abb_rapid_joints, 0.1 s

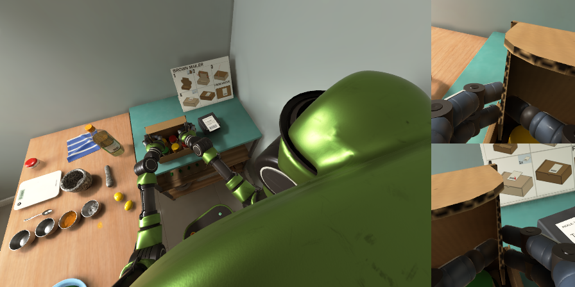R joints -7 -11 111 19 -30 86, 604 -206 964, 83 -39 -41, -43 -90 0, 0, tips 0 -10 144, 12 6 147, -12 7 144. L joints -22 2 97 37 -35 67, 652 -1 964, 91 -1 -40, -1 -100 0, 0, tips 0 9 143, 12 -6 146, -12 -8 145. Torso joints 665. Base. Camera 87 -39 1655, 41 -29 -86, -58 -81 0
T_ROB_R: MoveAbsJ [-7.2,-10.8,110.9,19.3,-29.8,85.9], vmax, fine, tool0;
T_ROB_R: g_MoveTo 0.0;
T_ROB_R: Set_thumb [0.0,-10.0,143.8];
T_ROB_R: Set_index [11.5,5.6,146.5];
T_ROB_R: Set_middle [-11.5,6.5,144.2];
T_ROB_L: MoveAbsJ [-22.1,2.3,97.5,37.1,-34.6,67.3], vmax, fine, tool0;
T_ROB_L: g_MoveTo 0.0;
T_ROB_L: Set_thumb [0.0,8.9,143.5];
T_ROB_L: Set_index [11.5,-6.2,146.1];
T_ROB_L: Set_middle [-11.5,-8.0,145.3];
Set_torso [665.4];
Set_base [0.0,0.0,0.0];

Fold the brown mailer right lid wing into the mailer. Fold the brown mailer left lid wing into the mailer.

T_ROB_R: MoveAbsJ [-7.5,-13.7,109.7,24.8,-25.6,78.7], vmax, fine, tool0;
T_ROB_R: Set_thumb [0.0,-4.5,141.4];
T_ROB_R: Set_index [11.5,-9.4,139.5];
T_ROB_R: Set_middle [-11.5,4.8,144.3];
T_ROB_L: MoveAbsJ [-21.4,-0.5,96.8,44.4,-33.2,57.9], vmax, fine, tool0;
T_ROB_L: Set_thumb [0.0,3.4,140.9];
T_ROB_L: Set_index [11.5,7.2,139.9];
T_ROB_L: Set_middle [-11.5,-5.9,144.7];
